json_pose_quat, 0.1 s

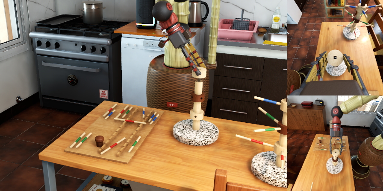R 612 167 313, 4 57 -82, 100 -6 0, 57. Base. Camera 2093 287 795, -90 -21 -38, -23 97 0
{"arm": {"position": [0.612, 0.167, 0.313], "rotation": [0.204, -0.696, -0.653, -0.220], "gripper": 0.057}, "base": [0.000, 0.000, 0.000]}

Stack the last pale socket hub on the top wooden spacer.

{"arm": {"position": [0.611, 0.168, 0.311], "gripper": 0.048}}
